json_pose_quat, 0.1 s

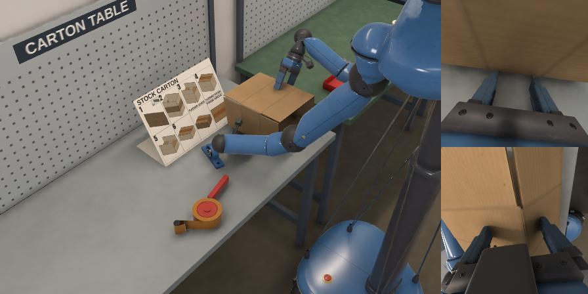R 560 -68 176, 0 53 -85, 1 -85 -53, 94. L 548 160 20, 1 -84 -55, -100 -1 -1, 60. Base. Camera -361 1302 1348, 51 -53 -68, -74 -67 -2
{"right": {"position": [0.560, -0.068, 0.176], "rotation": [0.274, -0.962, -0.006, 0.000], "gripper": 0.094}, "left": {"position": [0.548, 0.160, 0.020], "rotation": [0.332, 0.621, -0.622, 0.342], "gripper": 0.060}, "base": [0.000, 0.000, 0.000]}

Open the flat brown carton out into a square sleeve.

{"right": {"position": [0.559, -0.047, 0.159], "rotation": [0.261, -0.965, -0.001, 0.000]}, "left": {"position": [0.537, 0.186, 0.037], "rotation": [0.303, 0.596, -0.641, 0.377], "gripper": 0.063}}
